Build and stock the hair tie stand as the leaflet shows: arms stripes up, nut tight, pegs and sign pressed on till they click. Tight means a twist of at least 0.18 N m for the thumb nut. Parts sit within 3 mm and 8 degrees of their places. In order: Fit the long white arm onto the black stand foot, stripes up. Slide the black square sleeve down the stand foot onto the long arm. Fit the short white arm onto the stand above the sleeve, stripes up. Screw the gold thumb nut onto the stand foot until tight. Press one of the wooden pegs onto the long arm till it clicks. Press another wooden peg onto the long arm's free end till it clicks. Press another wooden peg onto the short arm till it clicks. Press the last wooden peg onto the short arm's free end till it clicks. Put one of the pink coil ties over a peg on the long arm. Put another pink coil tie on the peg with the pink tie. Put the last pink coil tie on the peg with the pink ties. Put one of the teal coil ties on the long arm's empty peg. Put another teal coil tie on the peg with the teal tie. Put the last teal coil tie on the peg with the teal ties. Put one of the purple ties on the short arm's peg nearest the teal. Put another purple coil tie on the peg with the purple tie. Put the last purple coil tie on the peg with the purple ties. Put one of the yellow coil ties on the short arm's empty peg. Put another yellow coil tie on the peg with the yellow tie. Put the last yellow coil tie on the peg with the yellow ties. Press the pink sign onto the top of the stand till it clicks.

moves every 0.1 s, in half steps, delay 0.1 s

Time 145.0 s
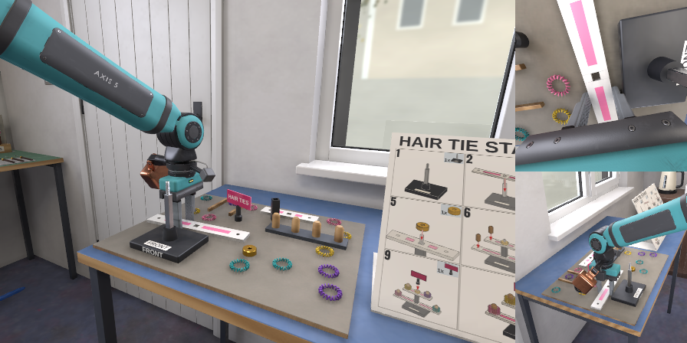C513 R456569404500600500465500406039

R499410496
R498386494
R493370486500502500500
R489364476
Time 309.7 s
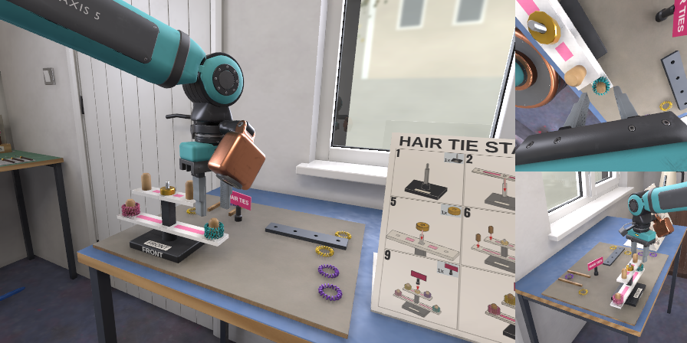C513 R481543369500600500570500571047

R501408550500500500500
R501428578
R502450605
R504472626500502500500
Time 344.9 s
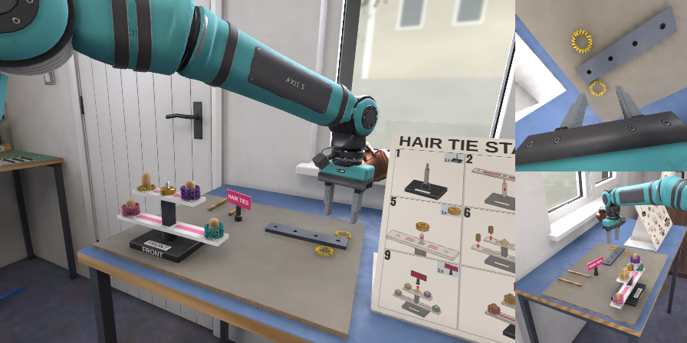C513 R551559396499600500426499567053

hold
hold
hold
hold
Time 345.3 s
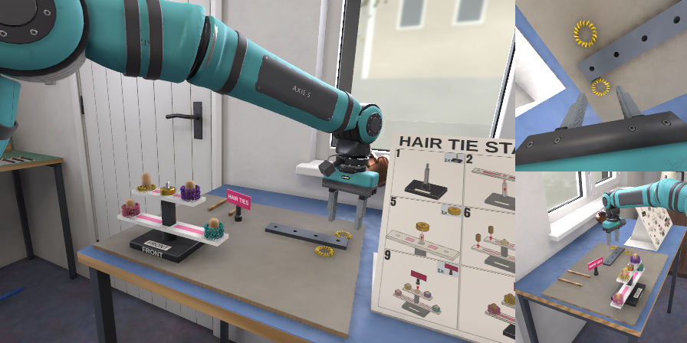C513 R553562396499600500425499566053

R497506497
R498516494
R498528494
R499532496
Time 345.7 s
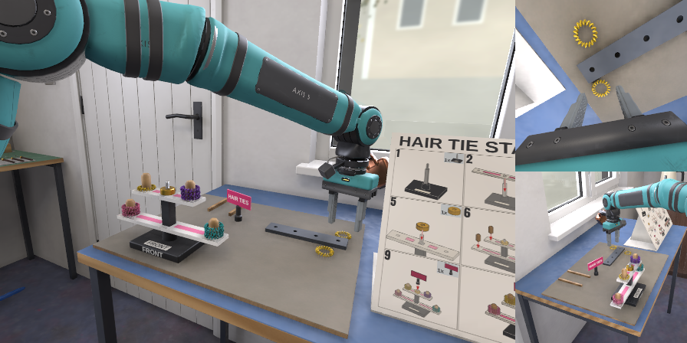C513 R553564396499600500425500566053

R499532498
R497526500
hold
hold
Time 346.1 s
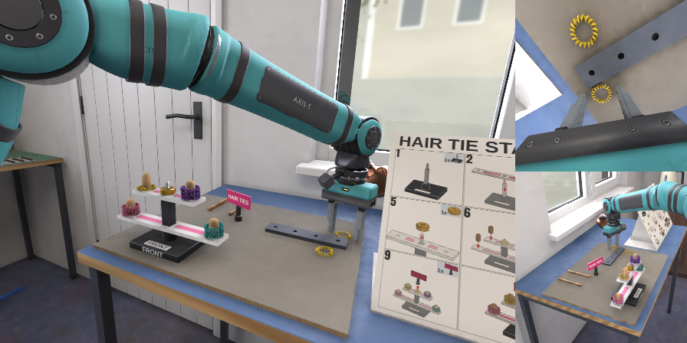C513 R553569395499600500425500566053

hold
R499498498
hold
hold
R499496498500500497480
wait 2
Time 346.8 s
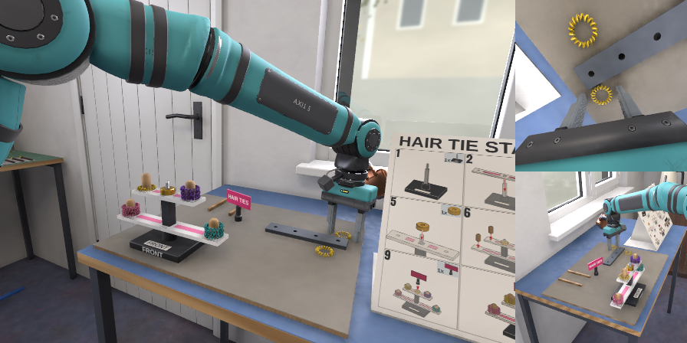C513 R553570395500600500425500566045

R497498500500500500500
R494484500
R489458499
R470428497
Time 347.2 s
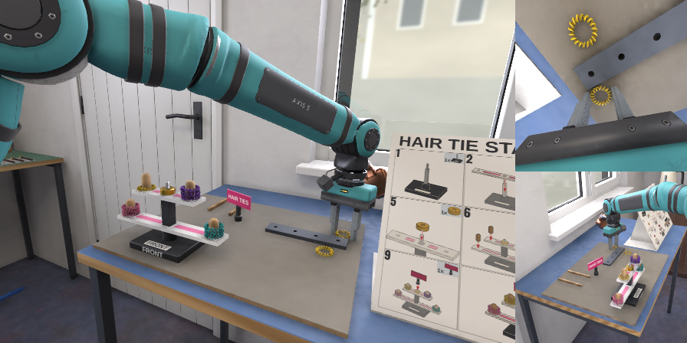C513 R553569395500600500425500566038

R442404495500498500500
R414398493
R391402491500496500500
R377414490
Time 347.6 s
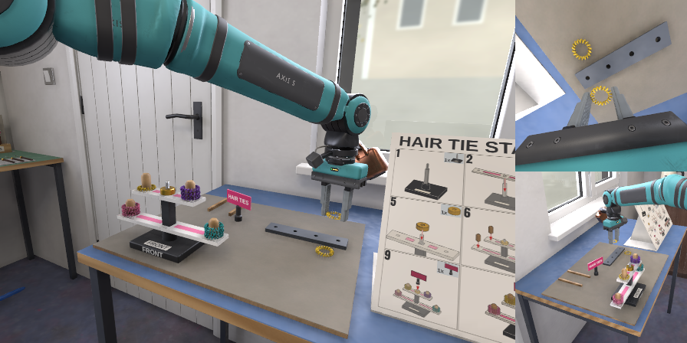C513 R544555395500600500424500565038

R367424490500496500500
R362434489
R356440488500496500500
R355446488501496502500
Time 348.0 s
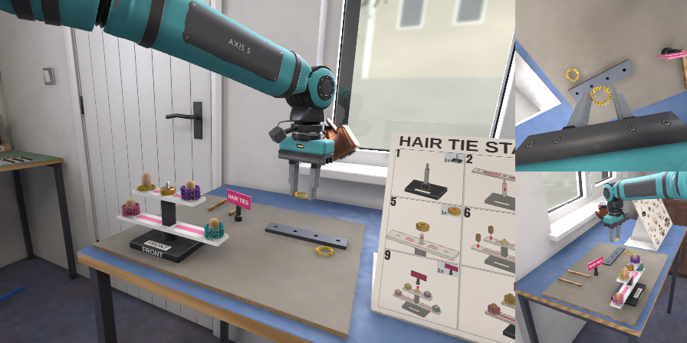C513 R524544393501600500423501564038

R354452486501496502500
R352456487500496503500
R353460487498496501500
R352462488498496501500
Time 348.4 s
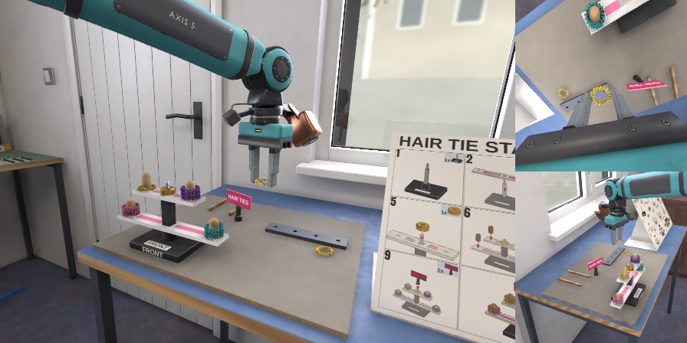C513 R501537391500600500422500562038

R350466488500494500500
R351468487
R349470487501496502500
R350474487501496502500
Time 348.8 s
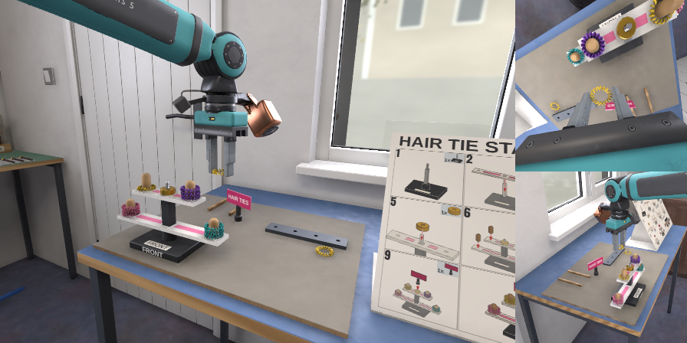C513 R478532390501600500420501560038

R350476487501496502500
R359480488
R373484489500496500500
R394488490
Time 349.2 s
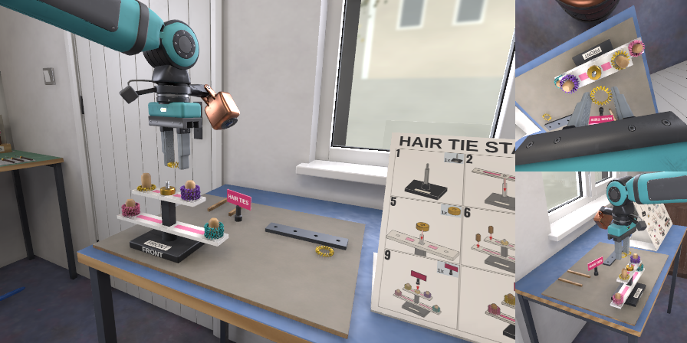C513 R456528388501600500419500558038

R418494492
R445502495500498503500
R469512498
R486516498
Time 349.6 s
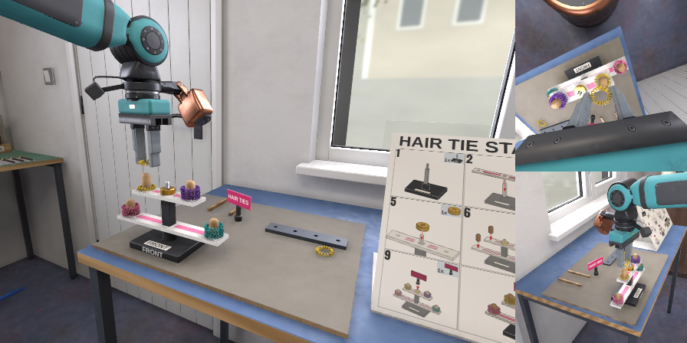C513 R443528387501600500418501557038

R494512499
hold
R499500498
hold
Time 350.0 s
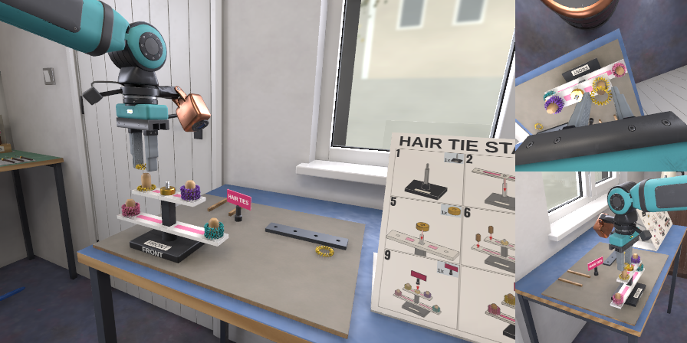C513 R442530387500600500418500557038

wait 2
R499512498
R499524498
R499536498
R499540498
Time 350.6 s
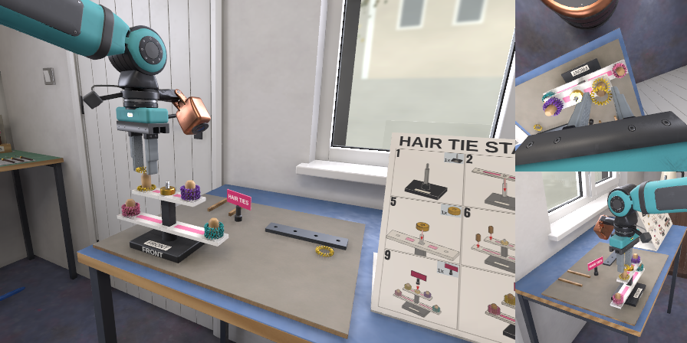C513 R442532387500600500418500557038

R498536497
R499528498
hold
hold
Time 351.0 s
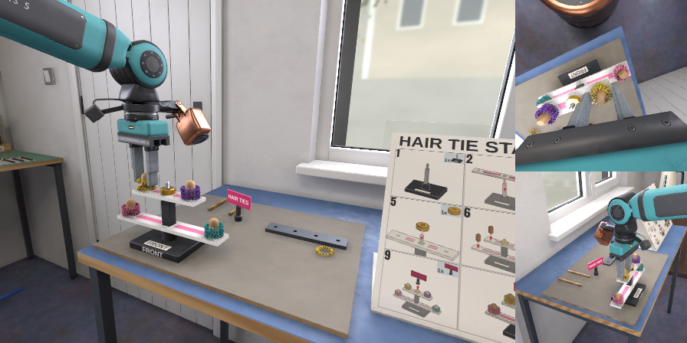C513 R442538387500600500418500557038

hold
hold
R499498498502500499510
R499498498502500499508
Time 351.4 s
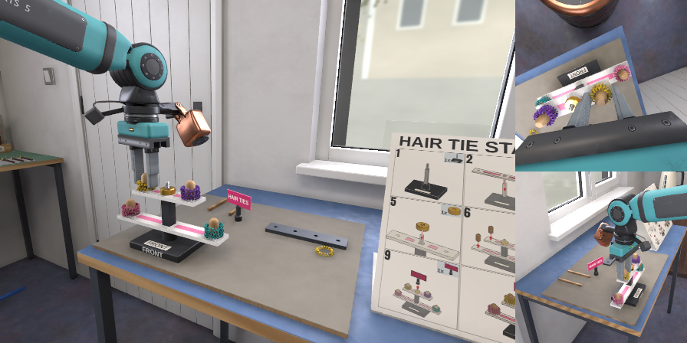C513 R442538387500600500418500557039

hold
R499498498500500500500
R499494498
R502472499
R506448498500500500507
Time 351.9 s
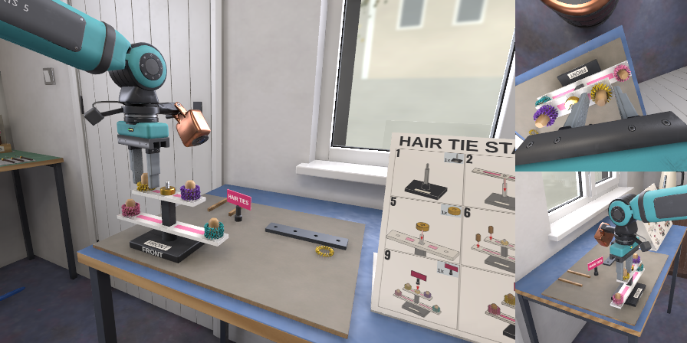C513 R442538387500600500418500557046

R524432496
R546432493
R578448490
R609468488
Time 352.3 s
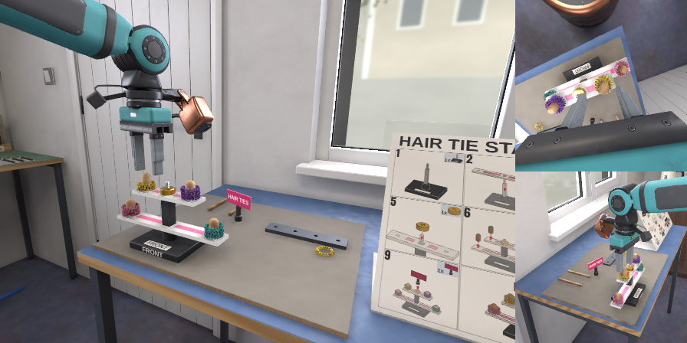C513 R445530386500600500418500557053

R631492485500502500500
R641510483
R646526482
R646536481
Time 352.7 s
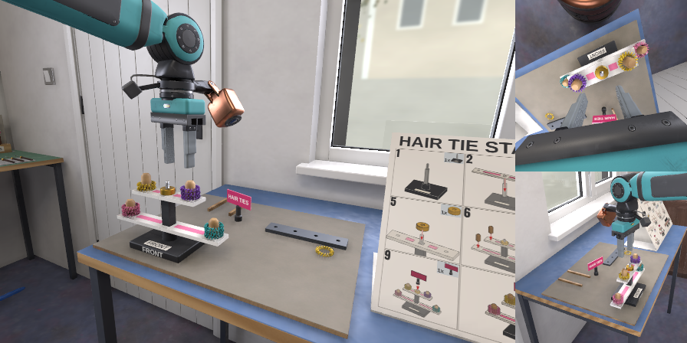C513 R463527385499600500418499557053

R644546482499502498500
R644552482
R642556483
R640560484
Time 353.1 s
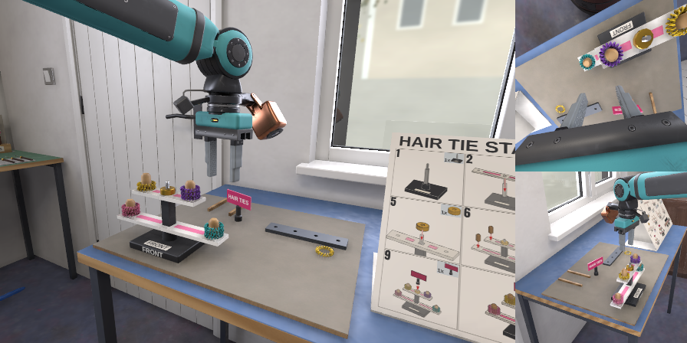C513 R486534382499600500419499558053

R639562485
R636564484
R634566485
R632568485500502497500
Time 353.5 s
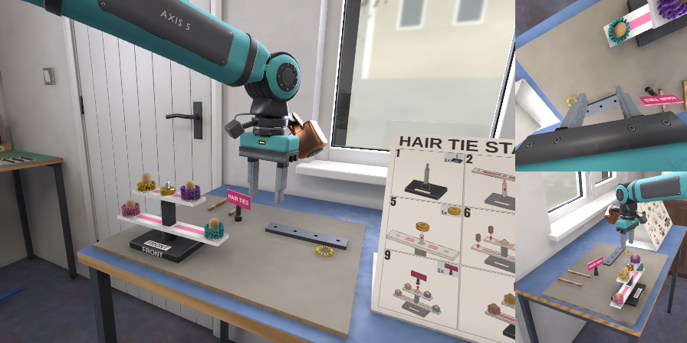C513 R508543380499600500419499558053

R623566486
R610562488
R589550490
R566542492
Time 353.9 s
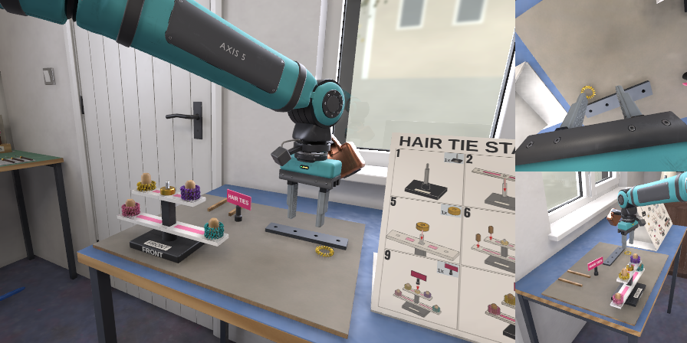C513 R529554378499600500419499559053

R541532495
R521528495
R506518498
hold
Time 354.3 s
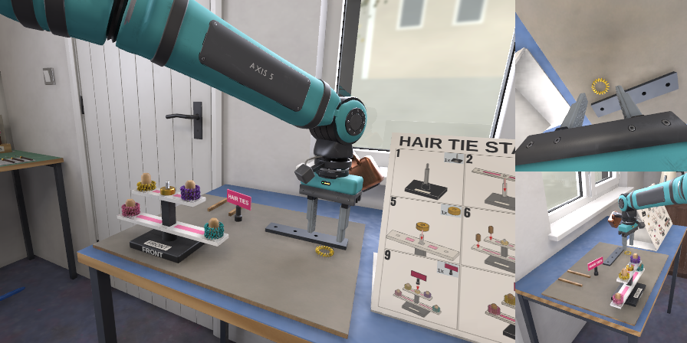C513 R537561377500600500419500559053

hold
hold
hold
R499516498
R499532498
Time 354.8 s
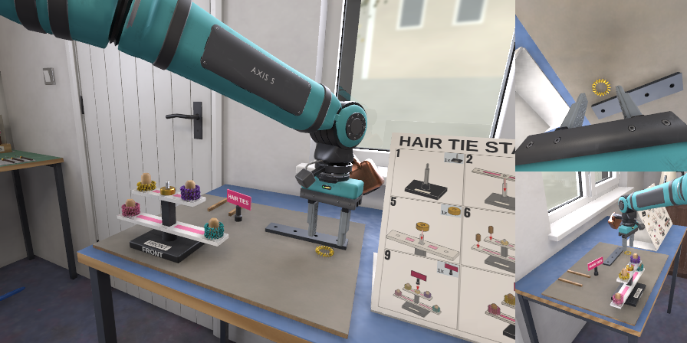C513 R538562377500600500419500559053

R499542498
R497538500
R496524498
hold
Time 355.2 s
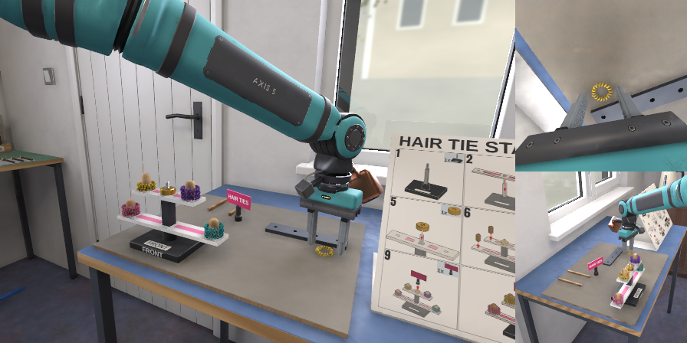C513 R538568377500600500419500559053

hold
hold
hold
R500496500500500500481
hold
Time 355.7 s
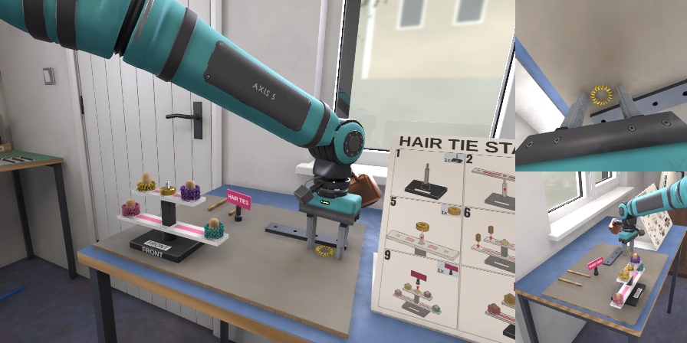C513 R538569377500600500419500559053

hold
R497498500
R494484499
R487458499500500500496
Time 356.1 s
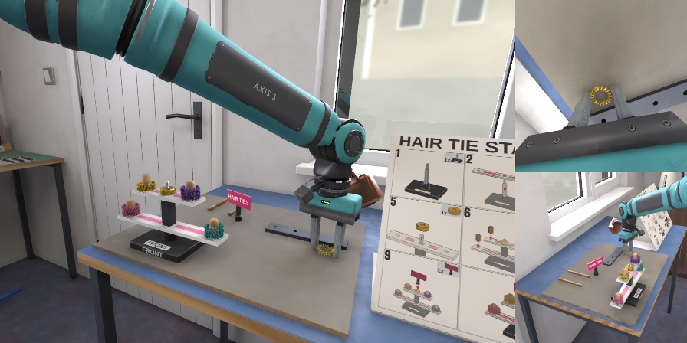C513 R538569377500600500419500559037

R474426502
R451400504
R426390507
R404390508
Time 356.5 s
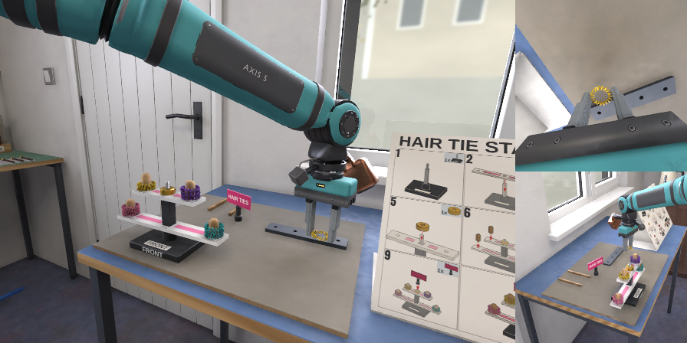C513 R533559377500600500419500559037

R388400510
R378412513
R371422513500498500500
R368428513
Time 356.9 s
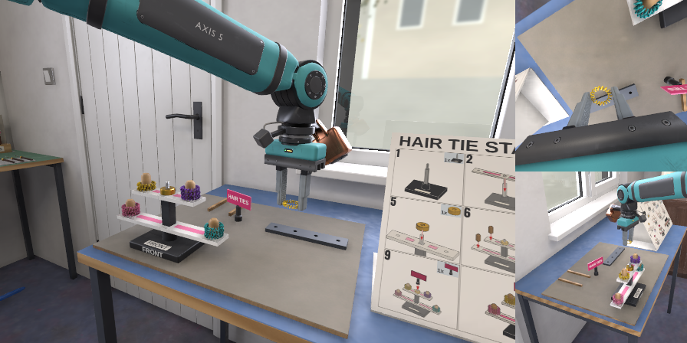C513 R516544379500600500419500559037

R363434513
R362438514
R359446513
R357450514
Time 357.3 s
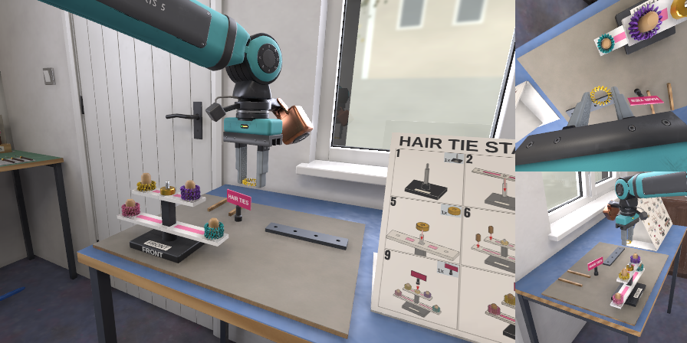C513 R495534381501600500419501558037

R355456514500498503500
R353460515
R353466514
R353472513
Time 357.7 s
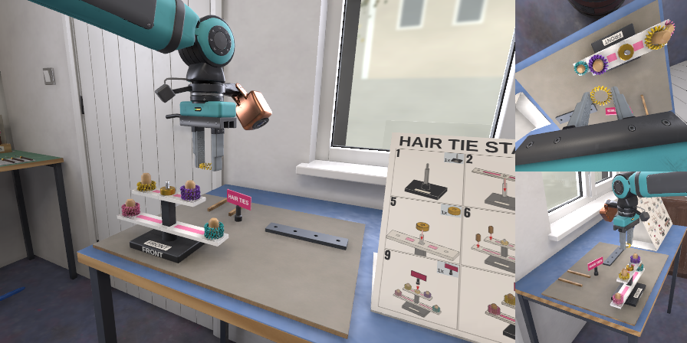C513 R473527384500600500418501558037

R358480514
R368488514
R389502512
R415516508501498502500
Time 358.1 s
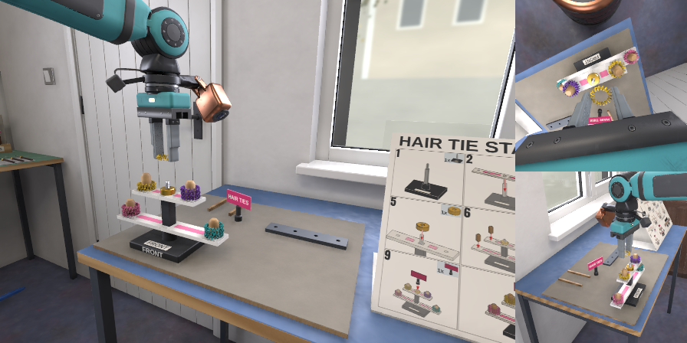C513 R451524386500600500418501557037

R445526505
R470532502
R486526500
R494516499
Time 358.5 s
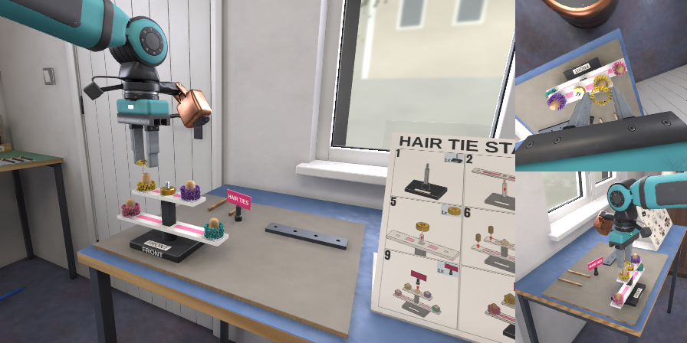C513 R442528387500600500418500557037

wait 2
R499498498
hold
R499500498
R499514498
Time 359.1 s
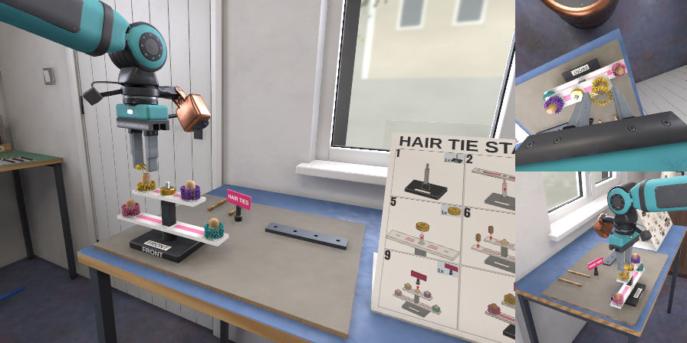C513 R442530387500600500418500557037

R499530498
R499536498
R498534497
R498522497
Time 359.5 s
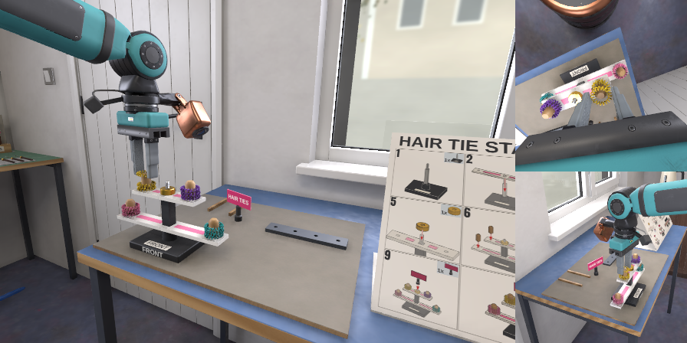C513 R442534387500600500418500557037

hold
R499502498
hold
hold
R499498498500500500510
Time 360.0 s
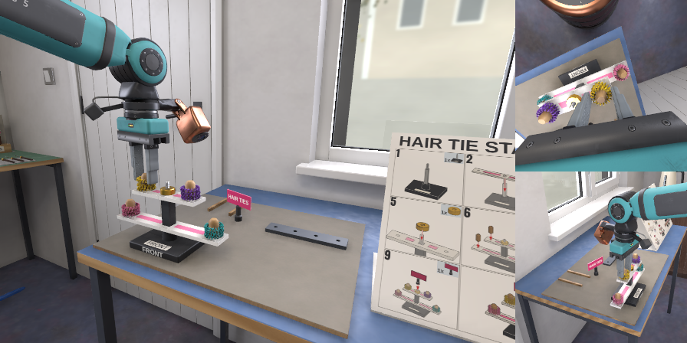C513 R442537387500600500418500557037

R499498498500500500508
hold
hold
R500484500
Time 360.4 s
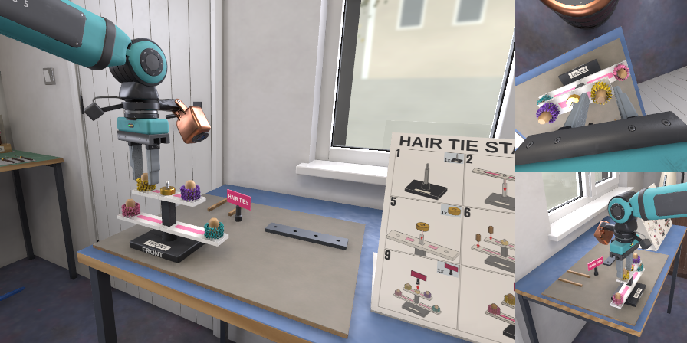C513 R442537387500600500418500557045

R504460502500496500500
R513438508502488499481
R525430515502478499500
R538438521500468500500
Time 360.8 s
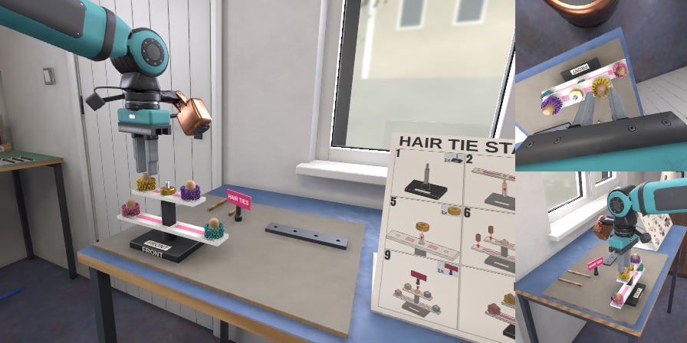C513 R443531388500600500416500554026

R547454527500458500500
R554472531500452500500
R557486535500450500500
R557498535499448498500
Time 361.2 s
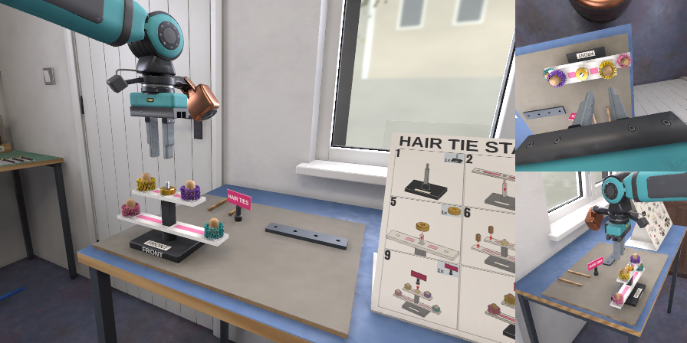C513 R450524392500600500406500534026

R558506536499448498500
R558512535500448500500
R559518535500448500500
R560522534500450500500
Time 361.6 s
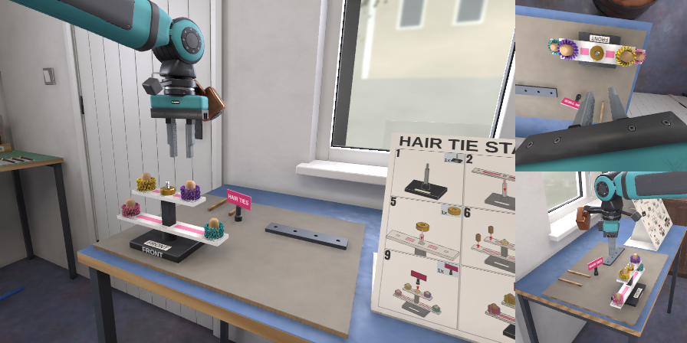C513 R460525398500600500400500506026

R559526535500450500500
R558528535502450500500
R558530535502448500500
R557532535500448498500
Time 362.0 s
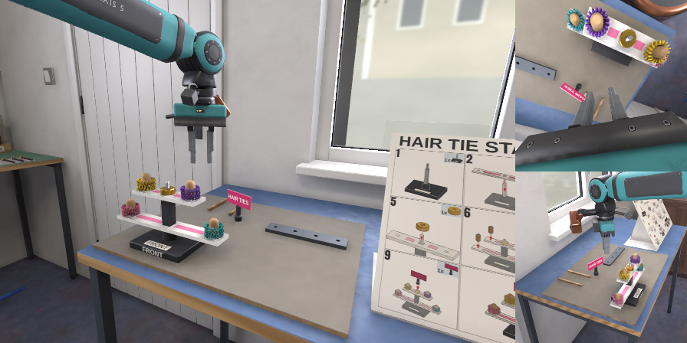C513 R469529404500600500402500479026

R557536535500448498500
R558538534501448498500
R557540535500450500500
R555538533500452500500
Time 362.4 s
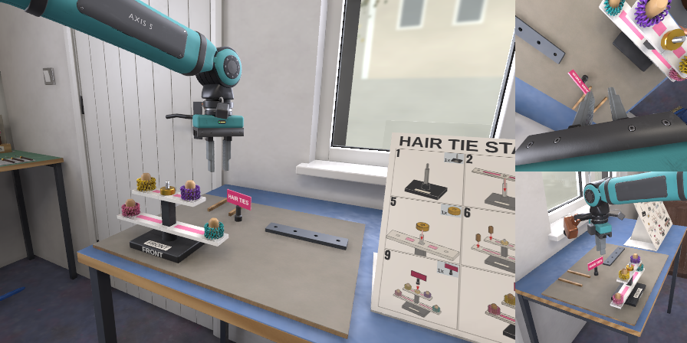C513 R479535409500600500413500452026

R550538530500456500500
R542534527500462500500
R532528520501470498500
R522524514501478498500
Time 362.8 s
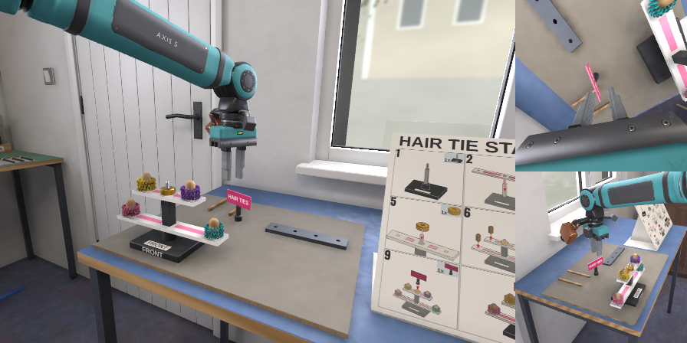C513 R487542414500600500426500432026

R513524507
R506520503500494500500
hold
hold
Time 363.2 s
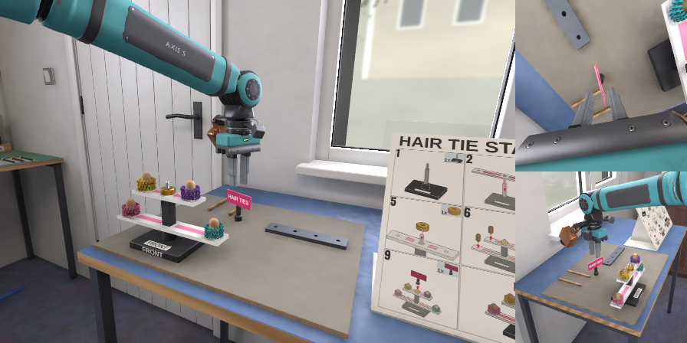C513 R489546416500600500432500427026

hold
hold
R499512499
R501526499
R501542499500502500500
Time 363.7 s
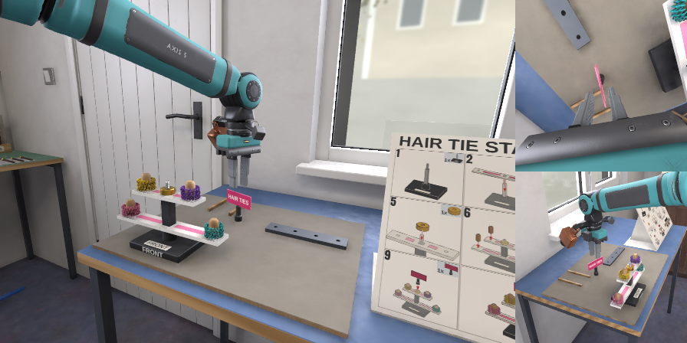C513 R489546416500600500432500427026

R501548499
R499544499
R497536497
R497520500
